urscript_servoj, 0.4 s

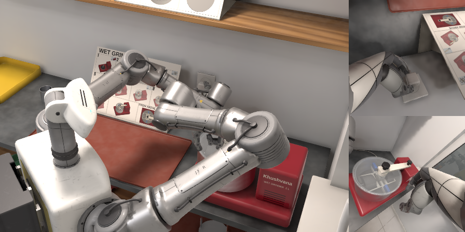R joints 115 44 -84 132 88 -98 137, 506 -18 293, -1 0 -100, 89 -45 -1, 27, tips 14 20 134, 16 80 135, 7 47 80, -11 44 71. L joints 90 45 -108 78 57 -84 -54, 803 406 178, 43 90 0, -2 1 100, 20, tips 14 -25 134, 17 -74 135, 7 -48 68, -11 -47 60. Torso joints 710. Base. Camera -170 -860 1197, 44 68 -59, 84 -54 1
servoj([2.0156, 0.7649, -1.4628, 2.3096, 1.5333, -1.7047, 2.3873]) # right
rq_move(188) # right
set_thumb([0.014, 0.020, 0.134]) # right
set_index([0.016, 0.080, 0.135]) # right
set_middle([0.007, 0.047, 0.080]) # right
set_ring([-0.011, 0.044, 0.071]) # right
servoj([1.5704, 0.7882, -1.8829, 1.3548, 0.9893, -1.4722, -0.9486]) # left
rq_move(205) # left
set_thumb([0.014, -0.025, 0.134]) # left
set_index([0.017, -0.074, 0.135]) # left
set_middle([0.007, -0.048, 0.068]) # left
set_ring([-0.011, -0.047, 0.060]) # left
set_torso([0.710])
set_base([0.000, 0.000, 0.0000])

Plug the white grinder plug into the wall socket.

rq_move(187) # right
set_index([0.017, 0.081, 0.135]) # right
set_middle([0.007, 0.047, 0.079]) # right
servoj([1.5639, 0.7750, -1.8863, 1.3103, 0.9819, -1.4541, -0.9667]) # left
rq_move(243) # left
set_thumb([0.018, -0.065, 0.117]) # left
set_index([0.023, -0.032, 0.116]) # left
set_middle([0.007, -0.048, 0.067]) # left
set_base([0.000, 0.000, 0.0001])
